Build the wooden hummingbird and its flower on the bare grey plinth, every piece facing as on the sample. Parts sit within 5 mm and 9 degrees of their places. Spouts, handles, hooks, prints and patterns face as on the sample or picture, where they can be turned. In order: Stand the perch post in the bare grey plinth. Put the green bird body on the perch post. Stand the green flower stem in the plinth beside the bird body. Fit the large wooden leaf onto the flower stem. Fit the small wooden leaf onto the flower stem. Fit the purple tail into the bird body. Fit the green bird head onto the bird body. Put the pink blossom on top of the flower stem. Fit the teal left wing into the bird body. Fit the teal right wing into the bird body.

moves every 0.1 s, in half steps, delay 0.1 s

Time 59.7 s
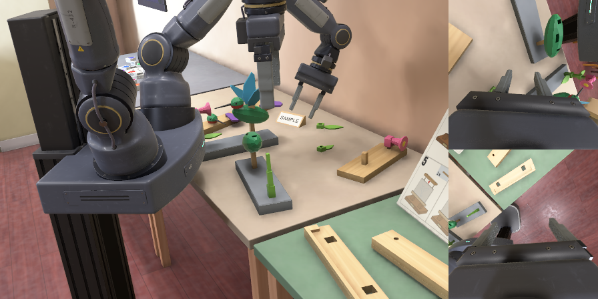C522 R514558447500600500483500401110e439487465 L543618592458588480410460516047e514510588

L515500565518452476500
L517502568516448475500
L515502565514448477500
L517504568510448478500
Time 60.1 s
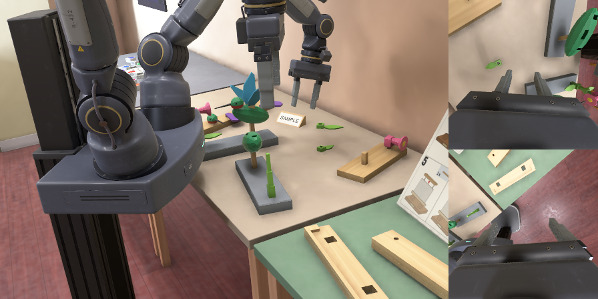C522 R514558447500600500483500401110e439487465 L547618606481596481406477477047e509505592

L517504568506448477500
L516506572504448476500
L518508572502446476500
L517512574498446475500e496504544
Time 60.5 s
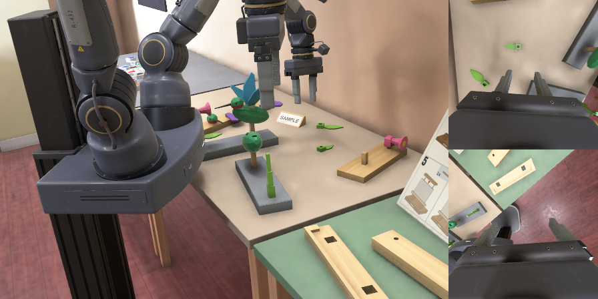C522 R514558447500600500483500401110e439487465 L551619621505598482419493442047e507503600

L521514577494446474500
L520520579492450475500
L521528585490450475500
L522542588487452476500
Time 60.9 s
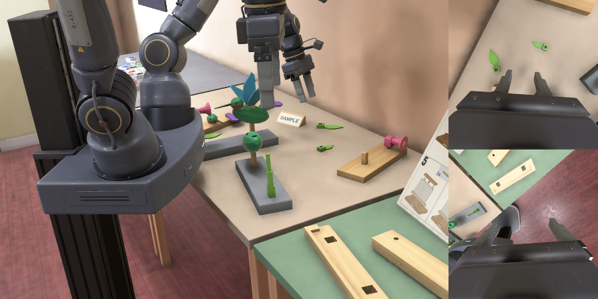C522 R514558447500600500483500401110e439488465 L556623637529594484446502416047e507507613

L525554584487458478500
L523566567491474486500
L519572548496488493500
L515562524
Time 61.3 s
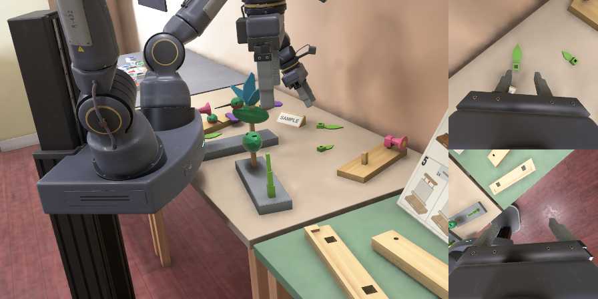C522 R514558447500600500483500401110e439488465 L561636653544589486470500405047e512520628

L508542508
L502520500500500498500
hold
hold
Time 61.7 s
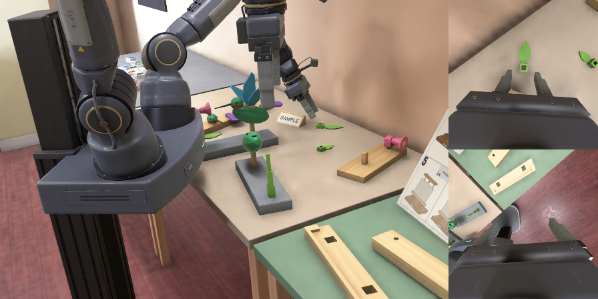C522 R514558447500600500483500401110e439488465 L562644656545588486471500404047e514525631

hold
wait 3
L499498498
hold
L499498498
